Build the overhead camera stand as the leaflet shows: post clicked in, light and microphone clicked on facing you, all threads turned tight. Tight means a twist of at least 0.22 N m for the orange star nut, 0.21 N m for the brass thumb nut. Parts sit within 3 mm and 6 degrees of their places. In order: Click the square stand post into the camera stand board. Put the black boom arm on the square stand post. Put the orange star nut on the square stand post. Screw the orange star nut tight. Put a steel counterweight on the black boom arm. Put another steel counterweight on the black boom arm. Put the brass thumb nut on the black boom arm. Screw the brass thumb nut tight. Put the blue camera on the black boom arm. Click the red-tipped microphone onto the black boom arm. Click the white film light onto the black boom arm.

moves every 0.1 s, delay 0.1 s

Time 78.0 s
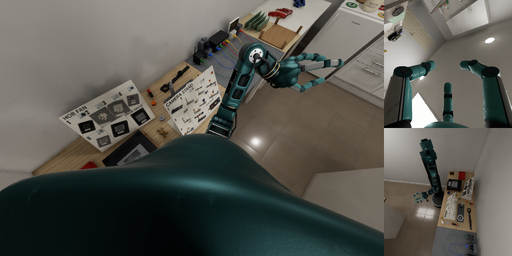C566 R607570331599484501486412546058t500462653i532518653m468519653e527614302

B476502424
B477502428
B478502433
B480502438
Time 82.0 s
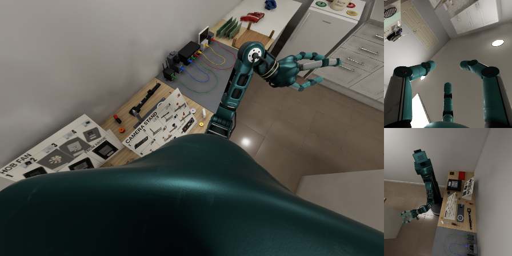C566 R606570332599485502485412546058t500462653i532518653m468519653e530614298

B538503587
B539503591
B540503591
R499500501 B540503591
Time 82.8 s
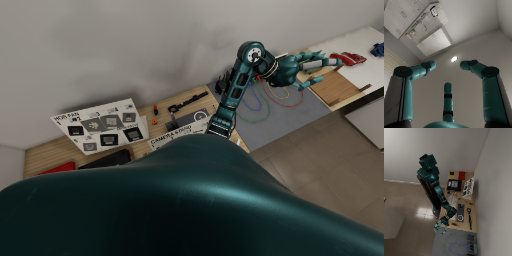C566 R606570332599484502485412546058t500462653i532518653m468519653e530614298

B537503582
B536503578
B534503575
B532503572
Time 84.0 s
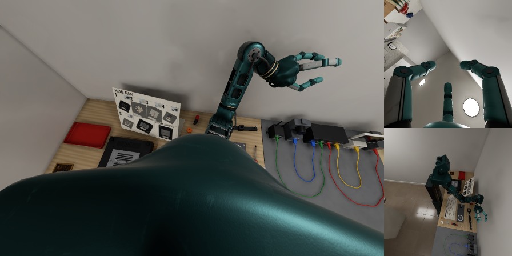C566 R606570332599484502485412546058t500462653i532518653m468519653e529614299

B507501517
R501499497 B504501509
hold
hold
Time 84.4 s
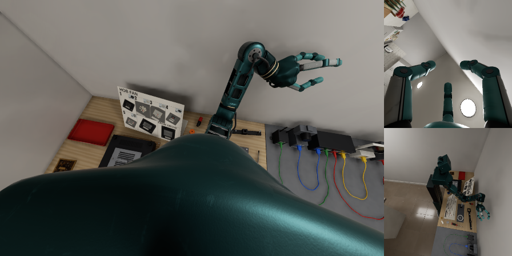C566 R606570332599484502485412546058t500462653i532518653m468519653e529614300

hold
hold
hold
R499510501494499502500 B500500500
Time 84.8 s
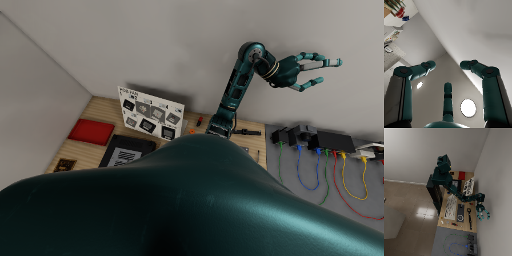C566 R606570332599484502485412546058t500462653i532518653m468519653e529614300

R499521502487497505500
R498533502481496508500
R497540502476494510500
R496549503471492511500
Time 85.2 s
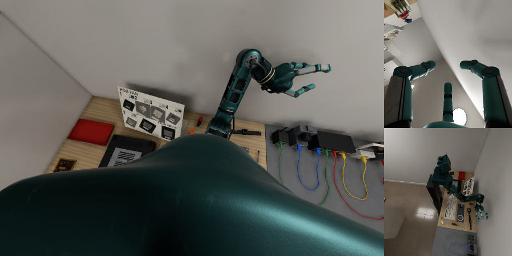C566 R605580333599494508490422562058t500462653i532518653m468519653e528617298

R495555504468490513500
R493558504467489515500
R492558503467488516500
R490559502468487518500
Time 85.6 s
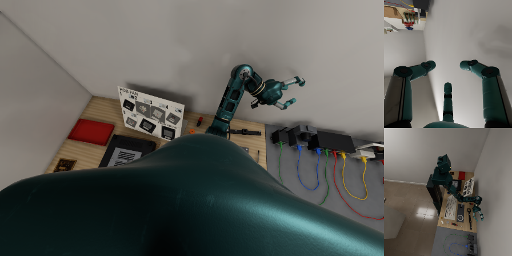C566 R603604334596520520490456589058t500462653i532518653m468519653e524623291

R489560502469487519500
R488559502471486521500
R486559502473485522500
R485558501474484523500
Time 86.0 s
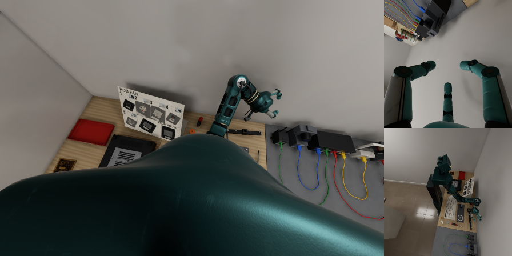C566 R598630335581554522478493597058t500462653i532518653m468519653e523627287

R484558500476483524500
R483558499478482525500
R483558498479481526500
R482558497482479526500
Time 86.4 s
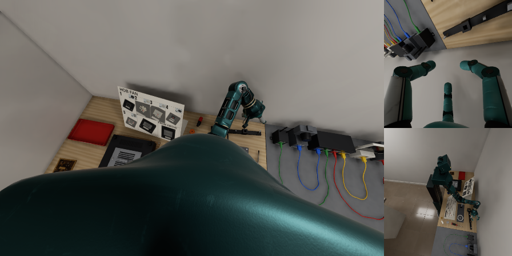C566 R590655335552584515453513587058t500462653i532518653m468519653e524627285

R482557496485479525500
R483556496488481523500
R485553496490483521500
R488548496493486516500
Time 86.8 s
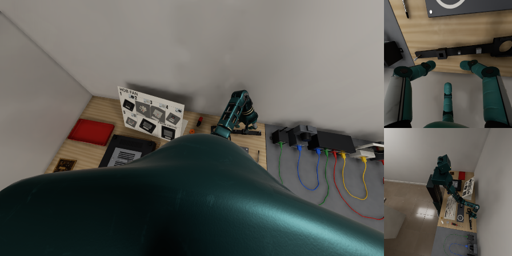C566 R582679333516599504427509567058t500462653i532518653m468519653e526627285

R491540497496490512500
R494530498499495507500
R497521499500498503500
R499512499500499501500
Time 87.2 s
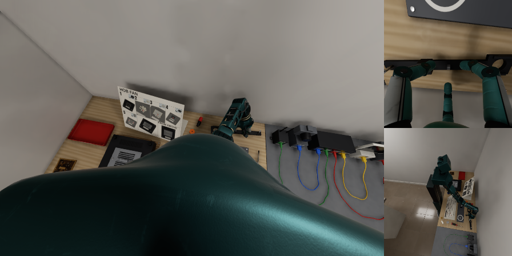C566 R578695332501600500418500557058t500462653i532518653m468519653e529625287

hold
hold
hold
R500506500
R500512500
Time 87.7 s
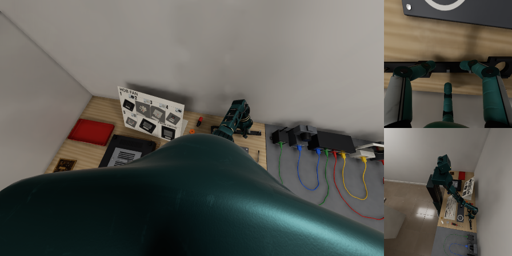C566 R578697332500600500418500557058t500462653i532518653m468519653e530624287

R501516500
R501515501
R500512500
R500508500
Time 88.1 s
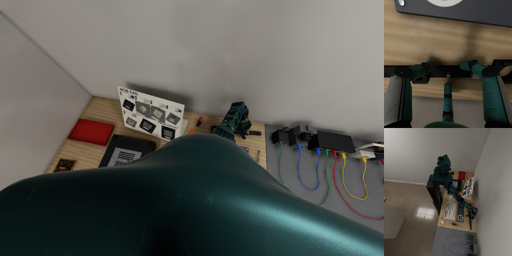C566 R578703332500600500418500557058t500462653i532518653m468519653e531622289

hold
hold
hold
Rt500508500i493496500m512493501
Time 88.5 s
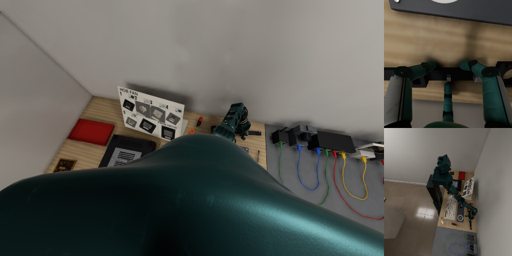C566 R578705332500600500418500557058t500462653i532518653m468519653e532621290

Rm517490497
Rm520489493
Rt500503499m520488490
Rt500505499i496498499m520488490
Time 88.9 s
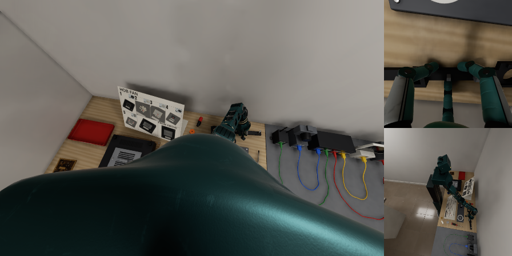C566 R578705332500600500418500557042t500469653i527516653m479512652e532621290

Rt500507498i494497498m520489489
Rt500509498i492496497
Rt500510497i491495496
Rt500511496i490494495
Rt500512496i489493495
hold
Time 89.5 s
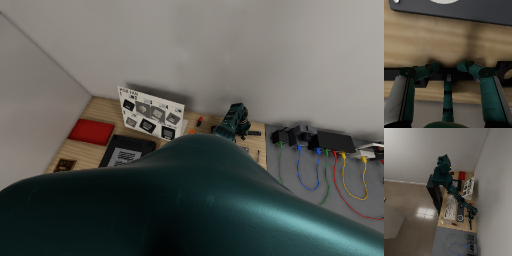C566 R578705332500600500418500557039t500471652i526515652m479512652e532621290

hold
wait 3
R500499501
hold
hold
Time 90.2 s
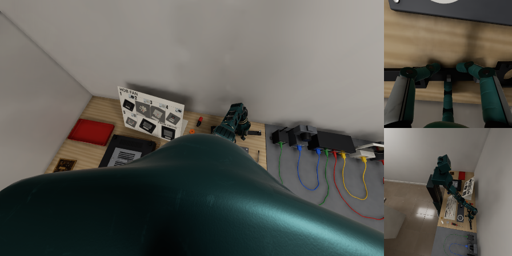C566 R578705332500600500418500557037t500473652i525514651m478513652e532621290

R500499500
R500498500
R500493499
R500486499
R502476497501503499500
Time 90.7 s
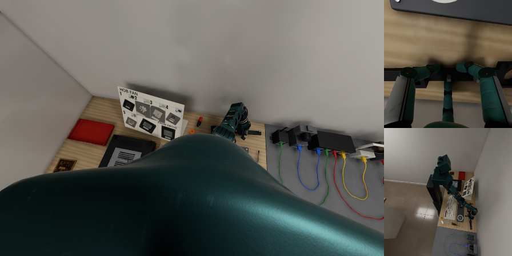C566 R578704332500600500418500557037t500473652i525514651m478513652e531622290

R505469494501509497500
R512472486502521493500
R519478479503531490500
R523486475505537488500
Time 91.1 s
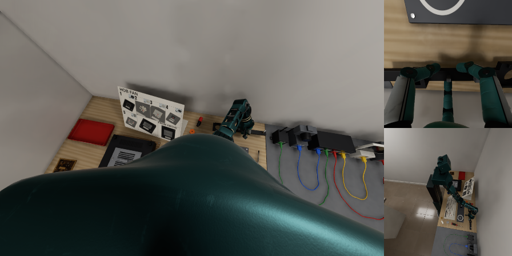C566 R581693329505600501427503568037t500473652i525514651m478513652e530625286

R525490475505538487500
R525494474506537486500
R524496475507536485500
R523498476507536483500
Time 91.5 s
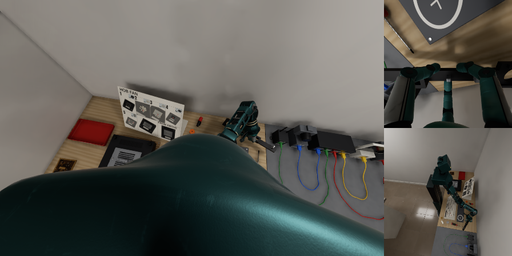C566 R591689319525597501473506596037t500473652i525514651m478513652e532626283

R522499478507535482500
R520499481509534481500
R517499485510534480500
R513496490512533480500
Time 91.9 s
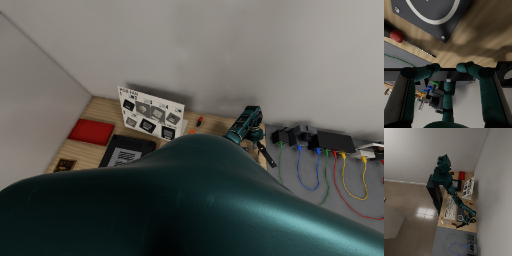C566 R601688309547588494523494597037t500473652i525514651m478513652e535626281

R510491496515532481500
R507487502518532482500
R505483507520531484500
R504478512523530486500
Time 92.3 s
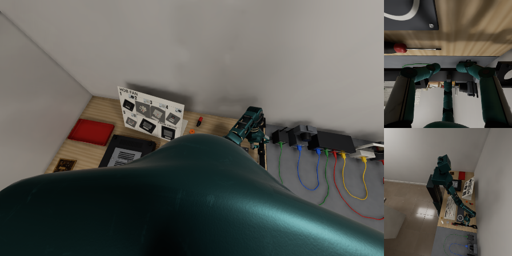C566 R606685307564575484559465573037t500473652i525514651m478513652e536625280

R504474515525530489500
R506473516526530493500
R509472514526530497500
R513472511526530502500
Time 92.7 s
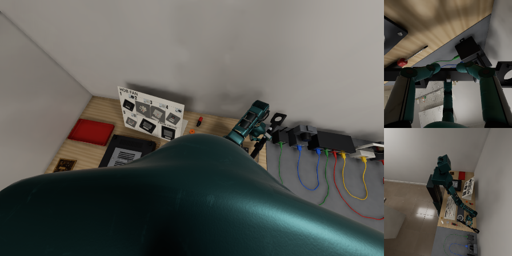C566 R608675312568570479573437526037t500473652i525514651m478513652e537625280

R516473508525531506500
R517473506523531509500
R518472504522531512500
R518472503521531514500
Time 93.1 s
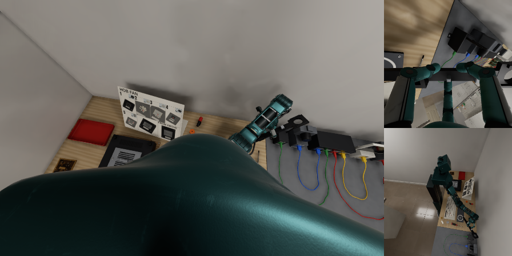C566 R614664316553582479576443469037t500473652i525514651m478513652e547619281

R519471501520532515500
R518472500518531516500
R517472500517530516500
R514475500514527515500
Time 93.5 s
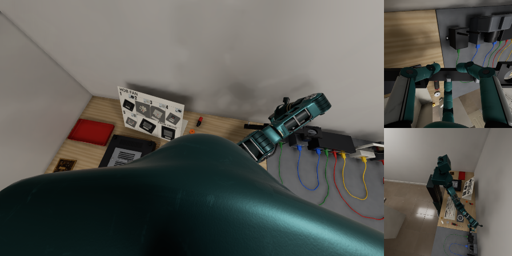C566 R621653317525596486560473425037t500473652i525514651m478513652e561607279

R512479499511523513500
R509484499508518510500
R506487499505514508500
R503493499503508504500
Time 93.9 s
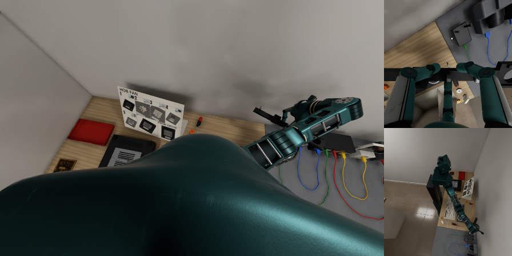C566 R625645318504600498534497406037t500473652i525514651m478513652e570598275

R501497500
R499500500
hold
hold
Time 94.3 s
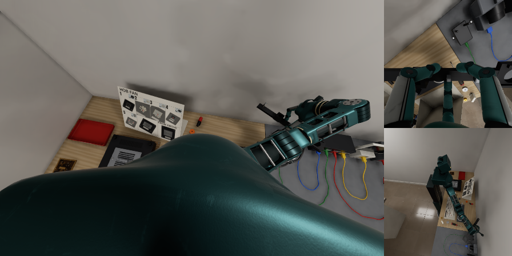C566 R626643318500600500527500404037t500473652i525514651m478513652e571597274

hold
hold
R499500499
hold
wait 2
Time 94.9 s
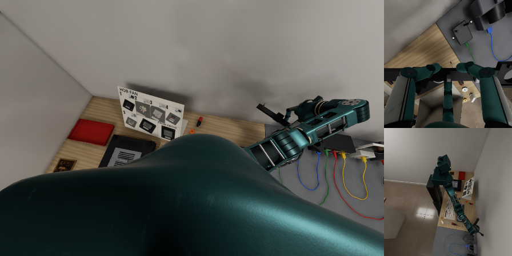C566 R626643317500600500527500404037t500473652i525514651m478513652e571597274

B497500500
B488500500
B476500500
B463500501
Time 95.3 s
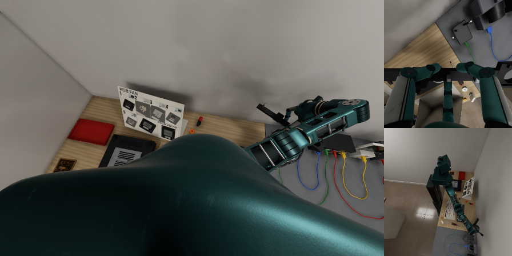C566 R626643317500600500527500404037t500473652i525514651m478513652e571597273

B452500501
B442500501
B436500501
B434500502
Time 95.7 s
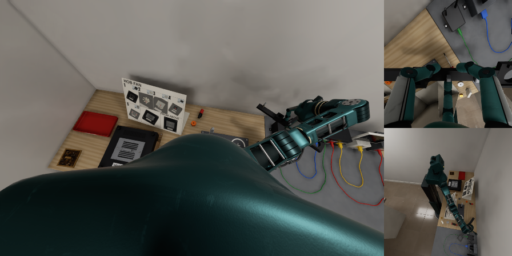C566 R626643317500600500527500404037t500473652i525514651m478513652e571597273

B434500501
B437500501
B442500501
B451500501
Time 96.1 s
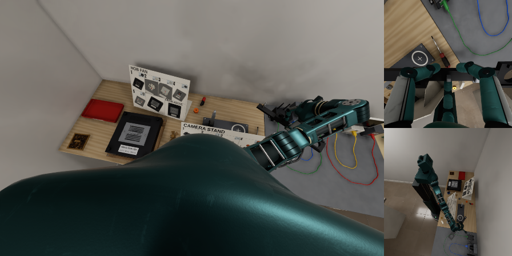C566 R626643318500600500527500404037t500473652i525514651m478513652e571597274

B461500501
B473500500
B486500500
hold
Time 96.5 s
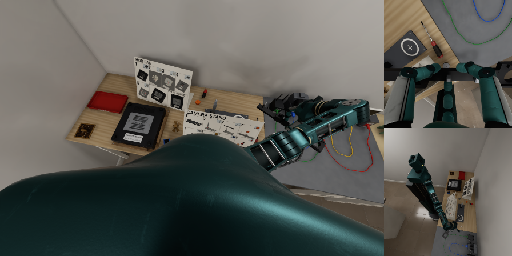C565 R626643318500600501527501404037t500473652i525514651m478513652e571597276

hold
hold
hold
hold
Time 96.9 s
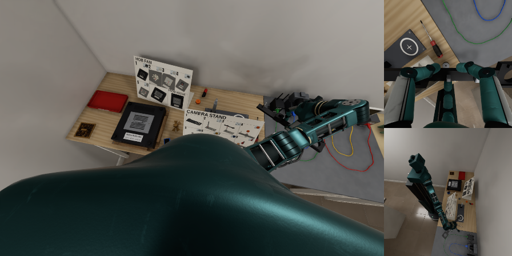C566 R626643317500600500527500404037t500473652i525514651m478513652e571597273

hold
hold
hold
R492498508500498500500
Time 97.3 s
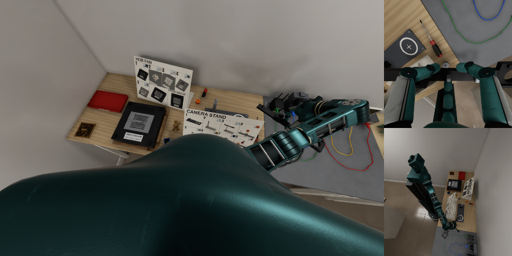C566 R626643318500600500527500404037t500473652i525514651m478513652e571597274

R484496515499495501500
R474493522499492501500
R468492527499491501500
R460492533499489501500
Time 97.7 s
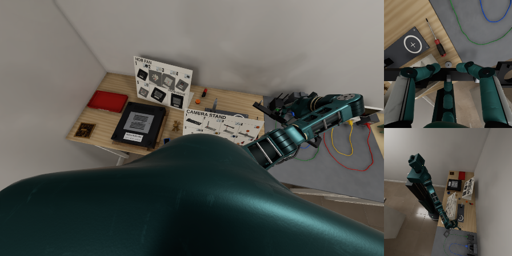C566 R620642323499600499533500406037t500473652i525514651m478513652e569598277

R455491537499487502500
R451492537499487502500
R449494536500487501500
R447496534501488500500
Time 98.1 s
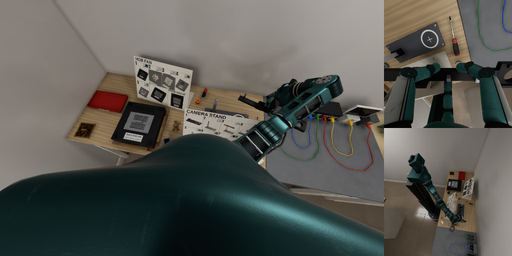C566 R602638337498600498549499413037t500473652i525514651m478513652e561601286

R447495532501488500500
R446497531500488500500
R446498530501488500500
R447501528501489500500
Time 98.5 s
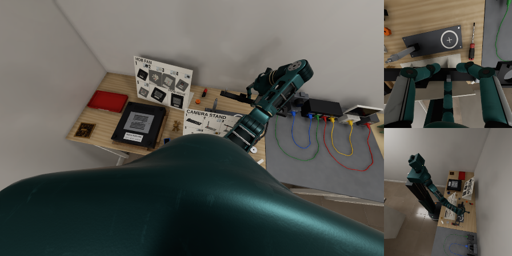C566 R580637351499600498564499423037t500473652i525514651m478513652e551605294

R450503526501489500500
R457507522501490500500
R466513516501492500500
R478517509501495500500
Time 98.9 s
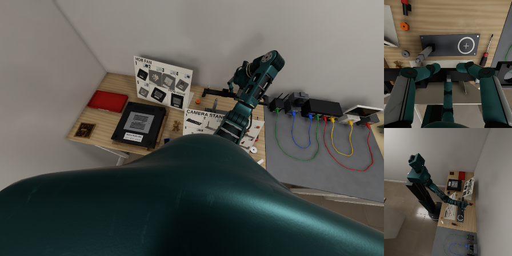C566 R560639362500600499575500434037t500473652i525514651m478513652e540608300

R489518505
R497511502501499500500
R500504500
hold
